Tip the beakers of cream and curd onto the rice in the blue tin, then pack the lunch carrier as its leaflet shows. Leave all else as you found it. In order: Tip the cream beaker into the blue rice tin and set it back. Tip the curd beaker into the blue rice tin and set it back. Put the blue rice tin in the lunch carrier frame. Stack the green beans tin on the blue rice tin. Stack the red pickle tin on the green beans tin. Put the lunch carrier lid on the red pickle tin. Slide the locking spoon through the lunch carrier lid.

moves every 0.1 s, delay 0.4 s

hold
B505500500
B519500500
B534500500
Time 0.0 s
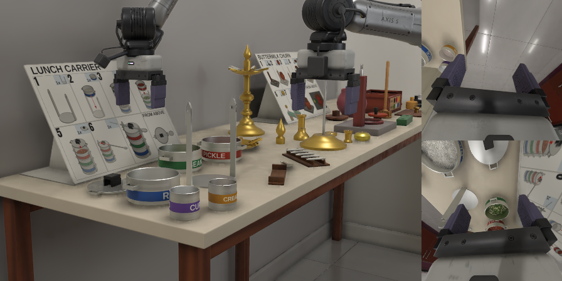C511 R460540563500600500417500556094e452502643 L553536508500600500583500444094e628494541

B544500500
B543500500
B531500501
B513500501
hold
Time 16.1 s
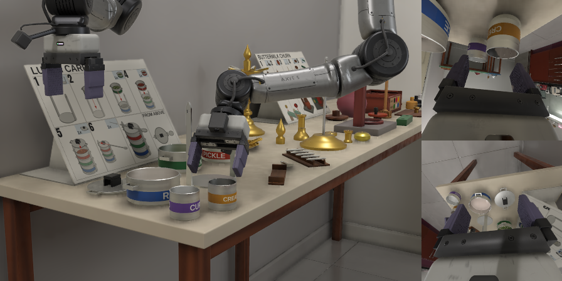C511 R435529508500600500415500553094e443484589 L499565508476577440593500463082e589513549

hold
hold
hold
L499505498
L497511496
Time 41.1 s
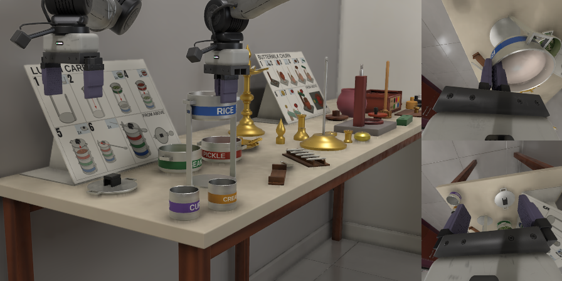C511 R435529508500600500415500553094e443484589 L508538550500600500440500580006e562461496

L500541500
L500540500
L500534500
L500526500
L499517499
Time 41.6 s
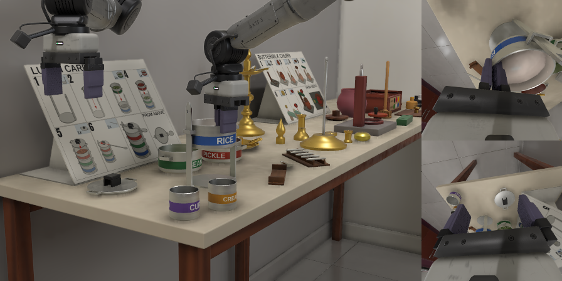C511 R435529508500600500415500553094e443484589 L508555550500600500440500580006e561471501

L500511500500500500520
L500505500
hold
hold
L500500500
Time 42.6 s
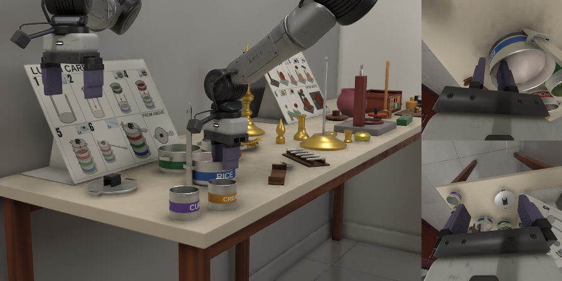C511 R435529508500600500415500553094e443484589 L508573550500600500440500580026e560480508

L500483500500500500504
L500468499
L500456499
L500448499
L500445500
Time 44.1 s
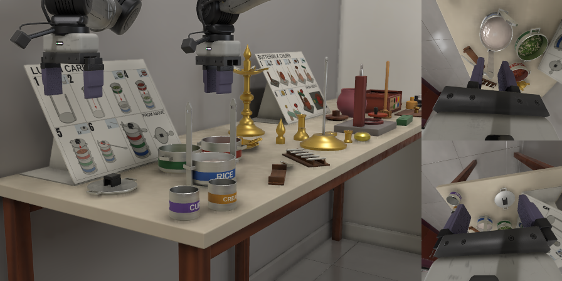C511 R435529508500600500415500553094e443484589 L503532561500600500433500574030e552463500

L490547521500490501500
L491544519500491500500
L493533514500493500500
L496521508500496500500
L498509503500498501500
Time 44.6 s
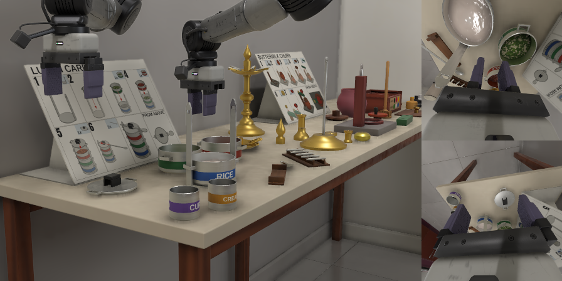C511 R435529508500600500415500553094e443484589 L495550579500600500420500560030e542480517

L500503501
hold
hold
L500506499
L500513499
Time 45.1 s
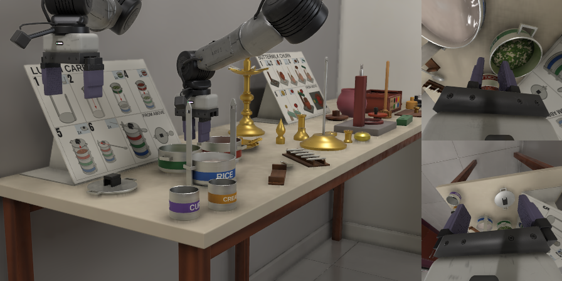C511 R435529508500600500415500553094e443484589 L491565585500600500414500551030e541489528

L501521500
L501525501499500500476
L500520501
L500512501500500500500
L500505499
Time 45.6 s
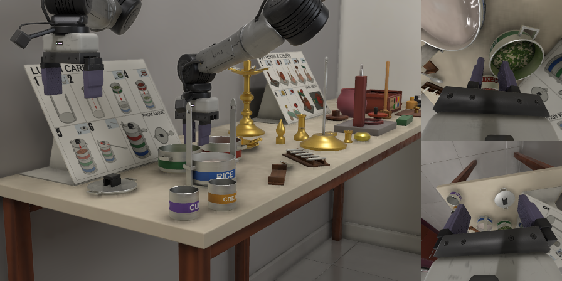C511 R435529508500600500415500553094e443484589 L491567585500600500414500550030e542490528

L500502499
hold
hold
hold
hold
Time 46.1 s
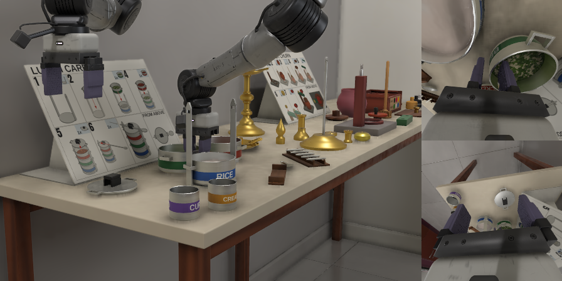C511 R435529508500600500415500553094e443484589 L492576585500600500414500550030e542493532

hold
L500493500
L500485500500500500497
L501472497500502500500
L502460493500504500500e497480477
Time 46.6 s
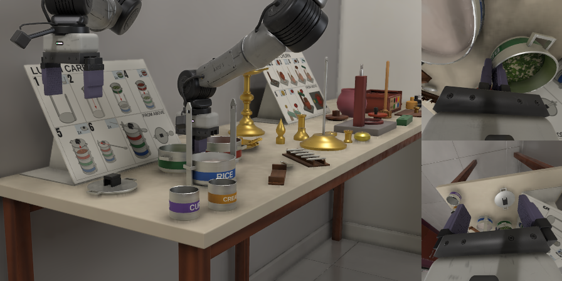C511 R435529508500600500415500553094e443484589 L492576585500600500414500550006e542493533

L505452488500506500500e498474470
L507449484500508500504e500471468
L508447482500510500500e502469468
L508447482500510500500e502467469
L508448481501510500500
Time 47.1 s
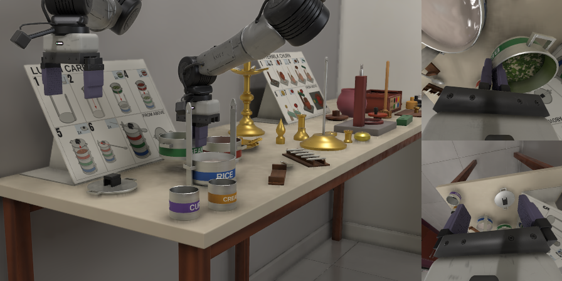C511 R435529508500600500415500553094e443484589 L492565584500600500415500553006e542488527

L509449479501510500500
L512459472500510500500
L515471465500510500500
L519485459500510500500
L520495458500509500500
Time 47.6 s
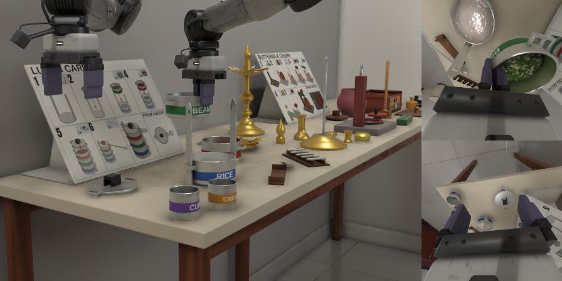C511 R435529508500600500415500553094e443484589 L496538575500600500425500566006e542472511

L516500465500507500500
L510500476500504500500
L505499487500502500500
L503499493
hold
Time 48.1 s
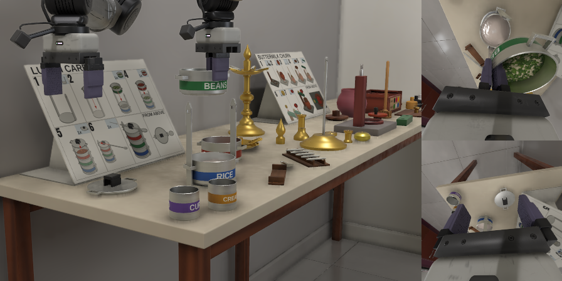C511 R435529508500600500415500553094e442484589 L505525557500600500438500578006e555457496

hold
hold
L500508500501500501500
L500517500
L501524500
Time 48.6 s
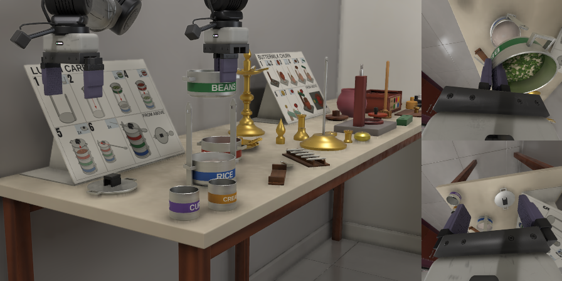C511 R435529508500600500415500553094e443484589 L508525550500600500441500581006e561454493

L500525501
L500522500501499501500
L500517500
L500518499500500500500
L500523500
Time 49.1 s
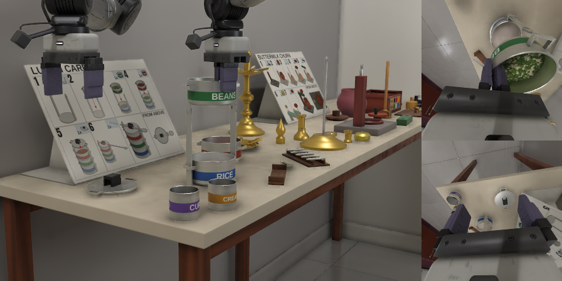C511 R435529508500600500415500553094e443484589 L508532550500600500441500581006e562458494

L500533501
L500539500
L500539501
L500532500
L500522500
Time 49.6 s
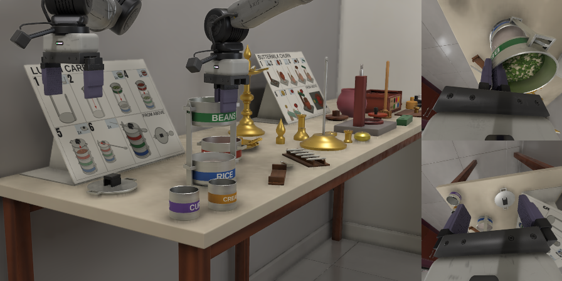C511 R435529508500600500415500553094e443484589 L508543550500600501441499580006e562464497

L500513499500500501520
L500506500
hold
L500501500
hold
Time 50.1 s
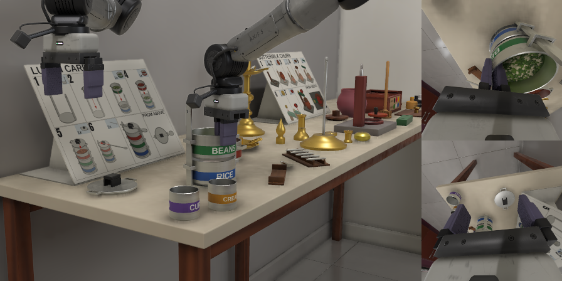C511 R435529508500600500415500553094e443484589 L508561550500600500441500581006e561474503

hold
hold
hold
L500492500
L500483500500500500504
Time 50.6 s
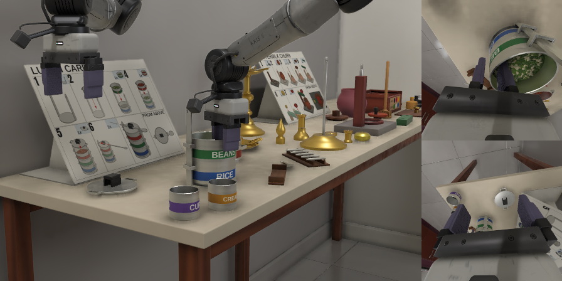C511 R435529508500600500415500553094e443484589 L508563550499600501441499581026e561475503

L500469499
L500458500
L500450500
L499448502500501499500
L498457514500506499500
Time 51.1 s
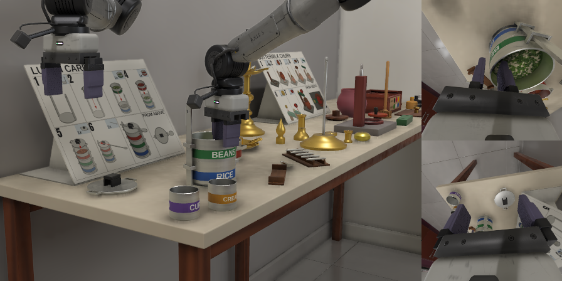C511 R435529508500600500415500553094e443484589 L508558550499600500441499580026e562471501

L497470528500511500500
L496486540500516500500
L495496544500518500500
L495500546500519499500
L495500546500519500500
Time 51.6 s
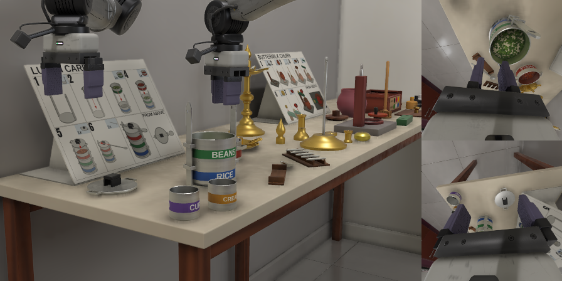C511 R435529508500600500415500553094e443484589 L508536551499600500443499582030e561461496

L495503544500519500500
L495508542500519500500
L496518537500519500500
L496527532500519500500
L497533529500519500500
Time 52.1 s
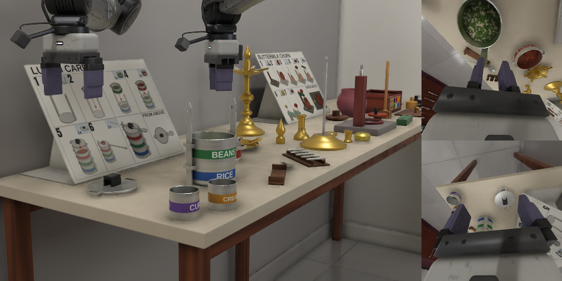C511 R435529508500600500415500553094e443484589 L506532574499600500472500596030e543463505

L497535527500519500500
L497536527500519500500e498529529
L497535526500519500500e512540529
L498534525500518500500e517542529
L498532523500516500500e515535528
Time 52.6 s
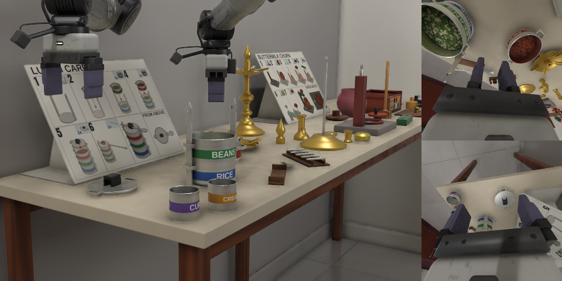C511 R435529508500600500415500553094e443484589 L503542592500600500506500600030e529470519

L498523517500512500500e511524522
L499515511500508501500e507515514
L499507504500504501500e504507506
hold
hold
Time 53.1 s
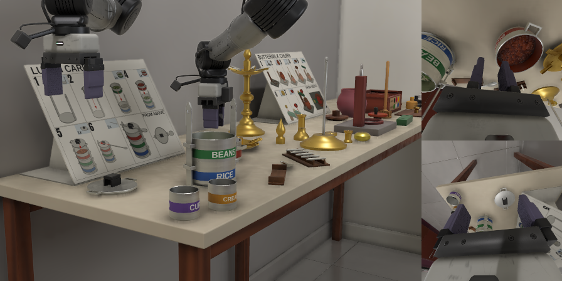C511 R435529508500600500415500553094e443484589 L502561606500600500538500593030e533488535

L500500500
hold
L501506500
L501513500
L501521500
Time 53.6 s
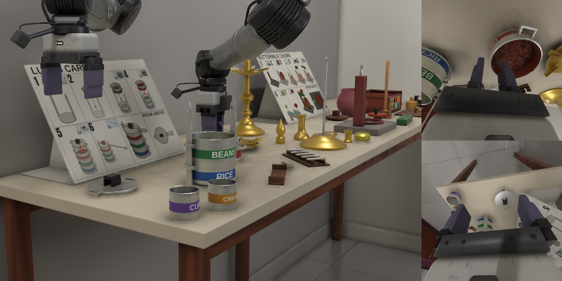C511 R435529508500600500415500553094e443484589 L501565609500600500545500589030e535492539

L501525500501500499476
L501521500
L500513500500500500500
hold
L500501500
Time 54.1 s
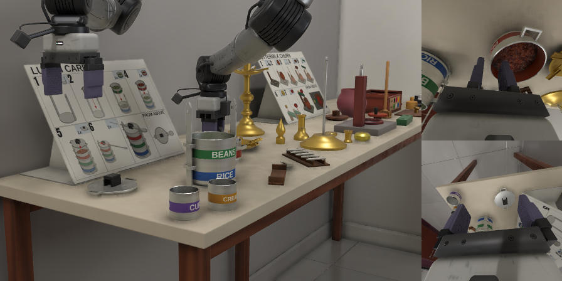C511 R435529508500600500415500553094e443484589 L502570609500600500545500589030e536493540

hold
hold
hold
hold
L500493500500500500497
